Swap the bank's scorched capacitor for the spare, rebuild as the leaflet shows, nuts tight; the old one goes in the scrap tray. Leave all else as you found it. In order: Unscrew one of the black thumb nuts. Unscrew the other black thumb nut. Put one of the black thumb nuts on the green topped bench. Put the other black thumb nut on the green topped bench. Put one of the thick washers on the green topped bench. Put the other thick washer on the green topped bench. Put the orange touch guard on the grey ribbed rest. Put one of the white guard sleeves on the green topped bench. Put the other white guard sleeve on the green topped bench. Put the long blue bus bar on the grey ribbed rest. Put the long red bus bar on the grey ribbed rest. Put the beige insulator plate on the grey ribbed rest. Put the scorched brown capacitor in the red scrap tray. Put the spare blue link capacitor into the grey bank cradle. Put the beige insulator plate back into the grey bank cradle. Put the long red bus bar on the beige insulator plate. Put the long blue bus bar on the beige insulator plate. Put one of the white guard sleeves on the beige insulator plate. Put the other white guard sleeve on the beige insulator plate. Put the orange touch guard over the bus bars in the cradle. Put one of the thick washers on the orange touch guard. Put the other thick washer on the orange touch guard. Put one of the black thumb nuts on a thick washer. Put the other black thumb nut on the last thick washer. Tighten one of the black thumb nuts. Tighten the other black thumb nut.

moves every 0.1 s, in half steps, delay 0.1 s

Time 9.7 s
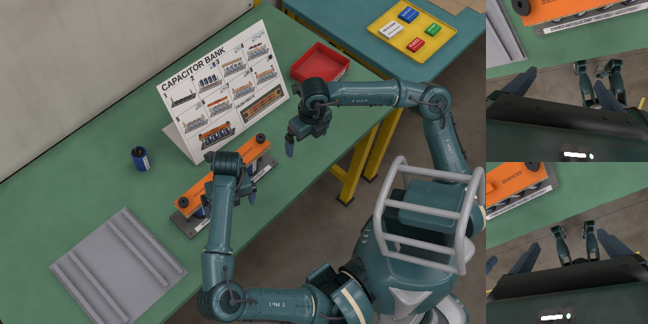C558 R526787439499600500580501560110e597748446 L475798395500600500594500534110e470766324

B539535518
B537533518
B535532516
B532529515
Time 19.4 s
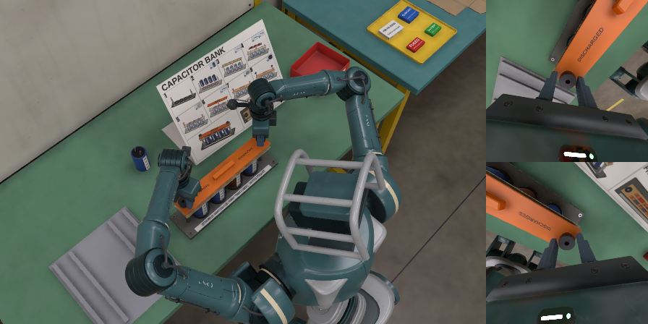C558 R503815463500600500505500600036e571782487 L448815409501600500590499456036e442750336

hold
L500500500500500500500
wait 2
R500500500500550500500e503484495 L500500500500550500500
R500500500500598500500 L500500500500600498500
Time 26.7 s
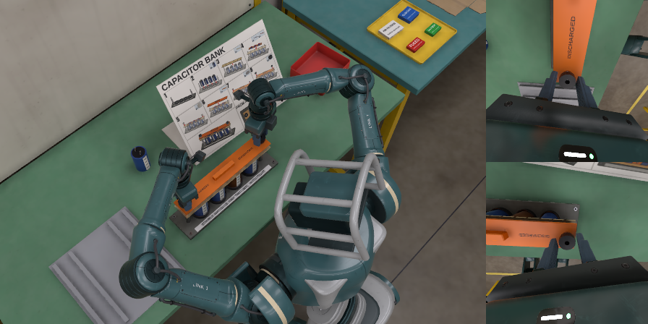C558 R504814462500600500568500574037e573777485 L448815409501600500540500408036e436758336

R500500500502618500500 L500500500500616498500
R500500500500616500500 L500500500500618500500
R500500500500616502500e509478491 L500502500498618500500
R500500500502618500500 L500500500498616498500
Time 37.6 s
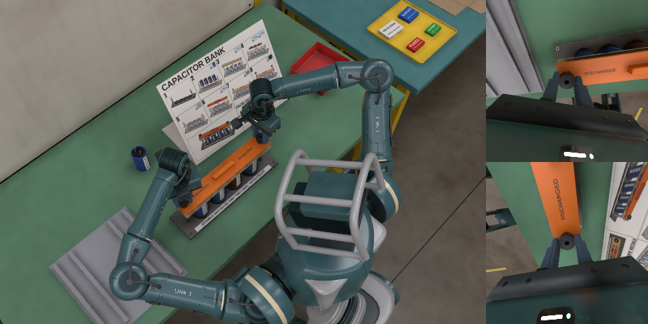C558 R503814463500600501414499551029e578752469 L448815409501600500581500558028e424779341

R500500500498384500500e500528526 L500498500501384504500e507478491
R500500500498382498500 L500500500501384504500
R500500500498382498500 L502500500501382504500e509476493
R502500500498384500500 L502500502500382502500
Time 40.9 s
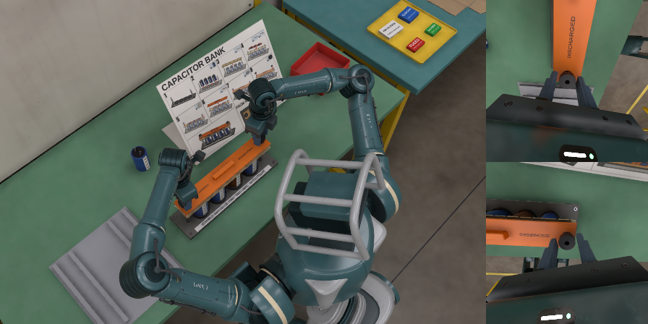C558 R504814463500600501568500573037e574776485 L448814409500600500540500408036e436756336

R500500500500618500500 L498500500500616498500
R500500500500618500500e507478491 L500500500498616498500
R500500500500616500500 L500500500500618500500
R500500500502616500500 L500500500500618498500e486522502
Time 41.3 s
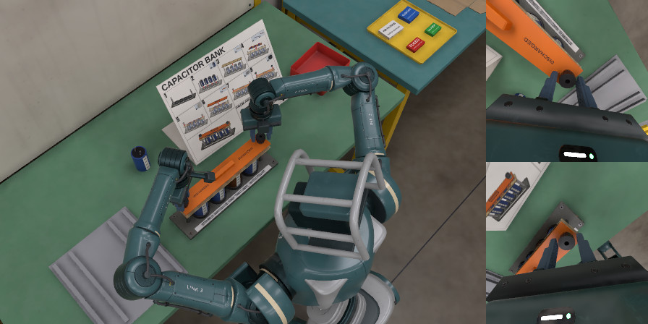C558 R504814462500600500600500492037e575771483 L448814409500600500453500412036e432763337

R500500500502618500500e506474487 L500502500498618498500
R500498500500618500500 L500500500500618498500
R500500500500618500500 L500500500500618498500
R500500500502618500500e506474483 L500500500500616498500
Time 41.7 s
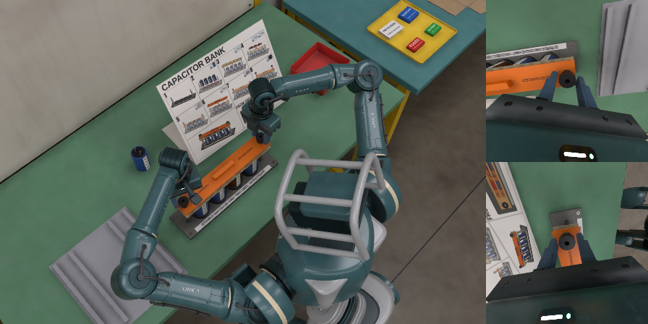C558 R504814463500600500556500417037e576766480 L448814409500600500402500482036e429768338

R500500500502618500500 L500500500498616498500e491518505
R500498500502616500500 L500500500500618498500
R500500500502616500500 L500500500500618498500
R500500500502618500500e505472479 L500500500500618498500e493518507
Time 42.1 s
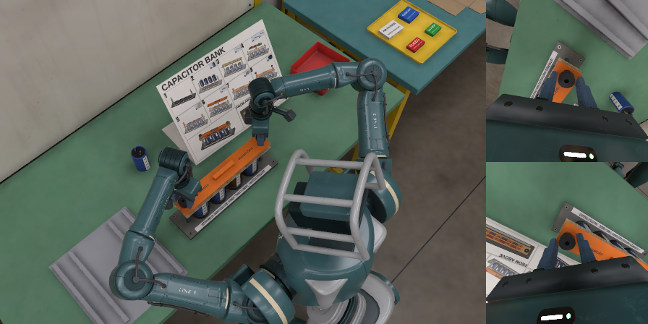C558 R504814463500600500471500404037e577760477 L448814409500600500424500565036e426773339

R500500500500618500500 L500500500498616498500
R500500500500618500500e504470475 L500500500500616500500
R500500500502608500463 L500502500500610500464
R500498500502568500500 L500500500500568498500
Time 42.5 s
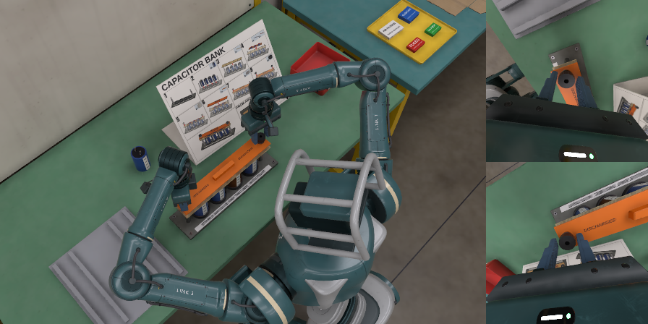C558 R503814463500600500407500462037e578754471 L448814409500600500502500600036e425777340

R500500500 L500500500498524500500
hold
R500500500500500500500
L500500502500498500500
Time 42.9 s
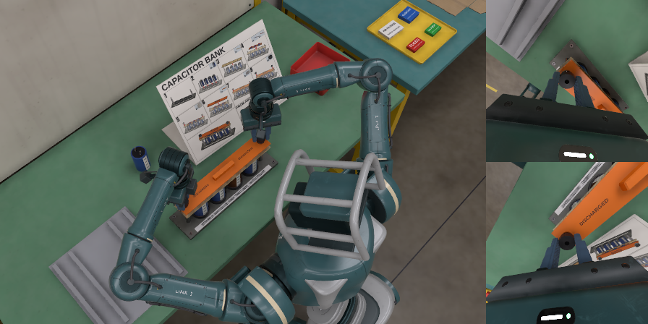C558 R503814462500600500402500482029e578753470 L448814409500600500523500597028e424778341

hold
hold
R500500500500450500500 L500498502500450500500e505486495
R500500500498400500500 L500498502500400502500
R500500500498384500500e500528524 L500498502502382502500
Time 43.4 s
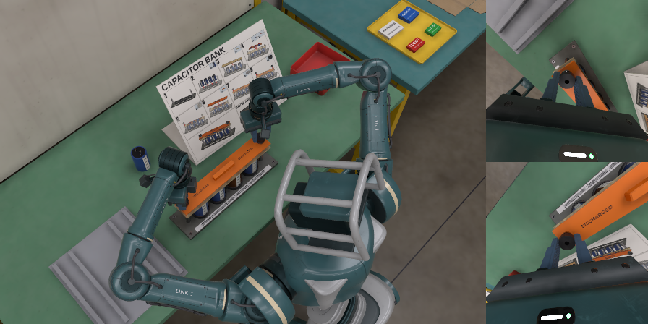C558 R503814462500600500415500447029e578756473 L448814409500600500487500599028e425776340

R500498500498382500500 L500498502502380502500
R500498500498382500500 L500498502500380502500e511474494
R500498500498382500500 L500498502500382502500
R500498500498382500500e496524517 L500498502503382504500
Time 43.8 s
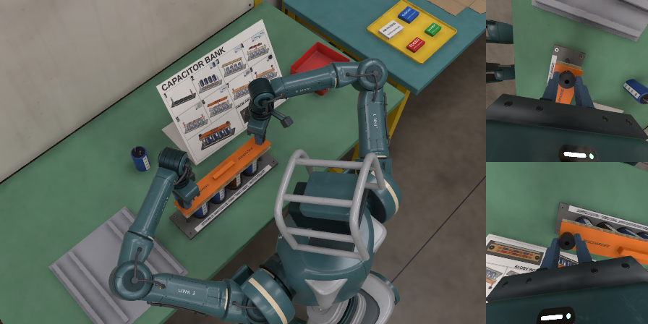C558 R503814463500600501488501401029e577762478 L448814409501600499414501551028e427771339

R500498500498382500500 L500496502503382504500
R500498500498384500500 L500496502501382504500
R500496500496384499500e494522513 L500496502501382504500e518472495
R500496500496382499500 L500496502503382504500
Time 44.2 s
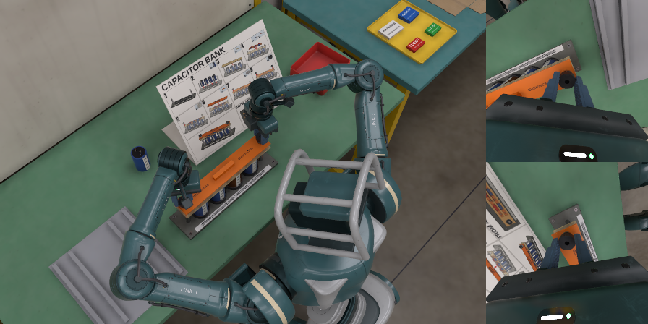C558 R503814463500600501570501429029e576768481 L448814409502600499407501464028e430766337

R500496500498382500500 L498496502501382506500
R500496500498382500500e493520509 L498496502501382506500e520468497
R500496500498382498500 L500494502501382506500
R502496498498382498500 L500494502501384504500
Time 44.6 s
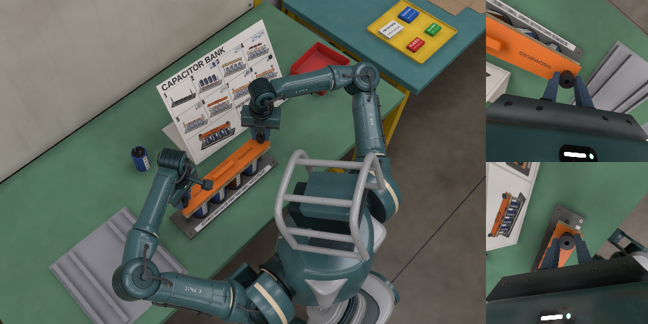C558 R503813463500600500599500510029e574773483 L448814409500600500470500405028e433761336

R502500500498382500500e493520507 L500498500500384502500e524468498
R500500500500382500500 L500500498500382502500
R500500500500384500500 L500498500500382502500
R500500500500384498500e491516505 L500500500500382502500
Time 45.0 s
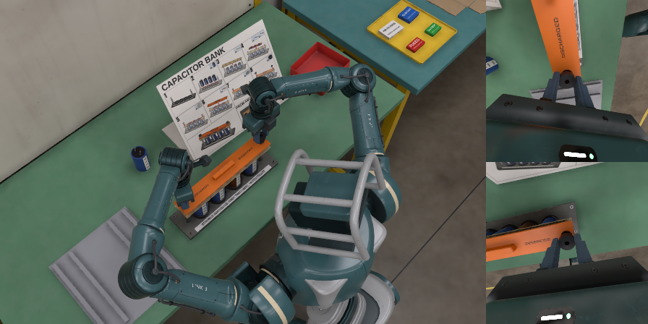C558 R504813462500600500554500584029e573778485 L448813409500600500555500417028e438754336

R500500500500390500500 L500500500500390502500
R500500500500432500500 L500498500502432500500
R500500500500476500500 L500498500
L500500500500498500500
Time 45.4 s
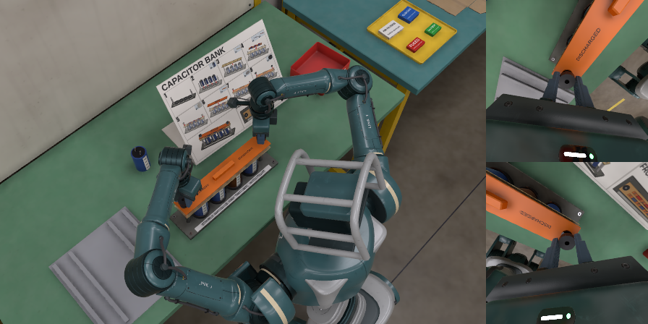C558 R504813463500600500504500600029e572780486 L448813410500600500590500456028e442751335

hold
L500498500
R500496500 L500482500e510492499
R500490500 L500468498500502500500
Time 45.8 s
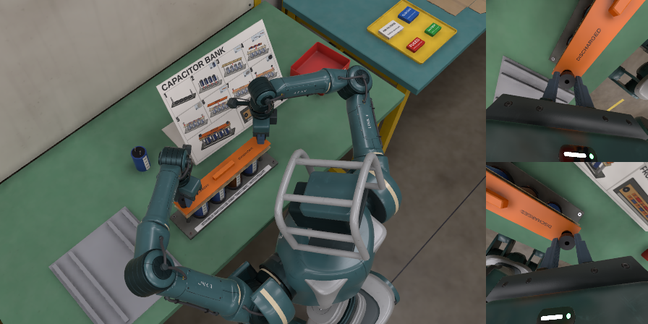C558 R504813463500600500504500600029e572780486 L448812410500600500590500456028e443750335

R500482500 L501470496500516500500
R500478498 L503482493500536500500
R502478498500502500500 L504492489498566498500
R506482497500506500500 L506498483498592498500
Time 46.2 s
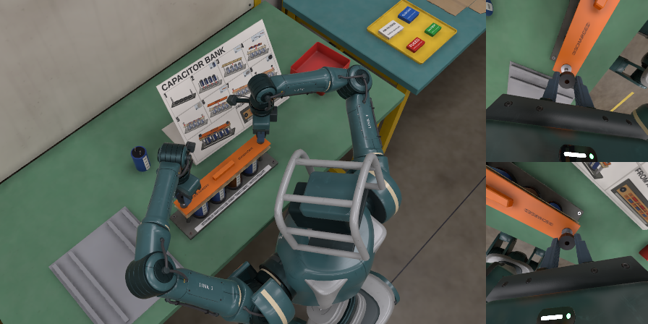C558 R504808462500600500505500600029e571778485 L449807408500600500573500432028e441751334

R512488496500510500500 L507500481500606498500
R519494491500516500500 L507500481500610498500e478526485
R528500488500524500500e528490500 L507500481498612498500e480524487
R538504484500530500500e540482496 L507500481498612498500e478526489
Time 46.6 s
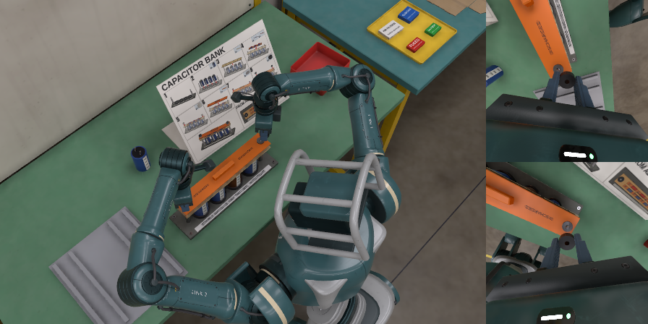C558 R508807461500600500517500598029e575776485 L450807404500600500499500400028e436757331

R544510481500536498500e549480493 L509500478500612498500e480528489
R548516481500540498500e550490495 L509500480500612498500e482528489
R551526478500542500500 L507500481500612498500e482526490
R551534478500542500500 L507500481498612498500e482526490
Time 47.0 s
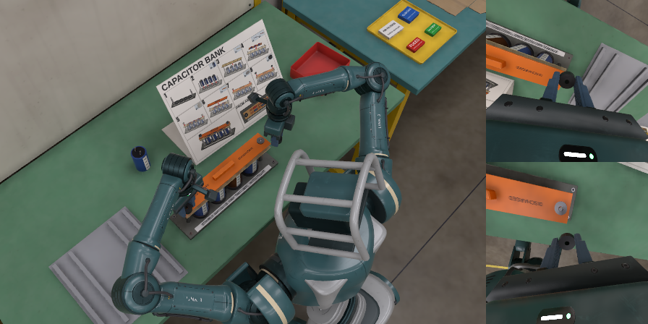C558 R518811456500600501545499589029e586774484 L452807399500600500424500435028e432763328

R546540481498538500500 L507500481498612498500e485526492
R538542484498534500500 L507500479498614498500e487524492
R530542485500526500500 L509500480500614498500e489522492
R523542489500520500500 L509500480500612498500e489524492
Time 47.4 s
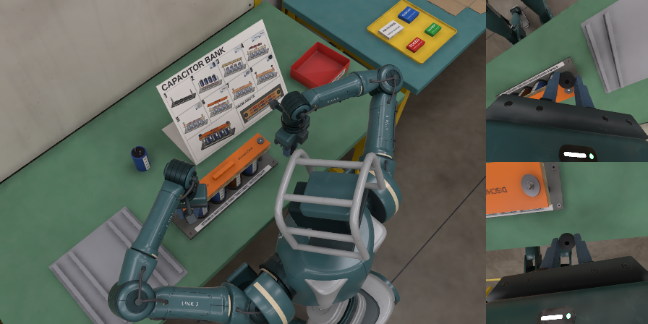C558 R527820452500600500567500575029e594778484 L454807395500600500401500516028e429769326

R515544494500512498500 L507500479498612498500e489524494
R510544497500506498500 L507500481498612498500e489522494
R504542499 L507500481500612498500e489524496
R500542500 L507504481500612498500e489526494
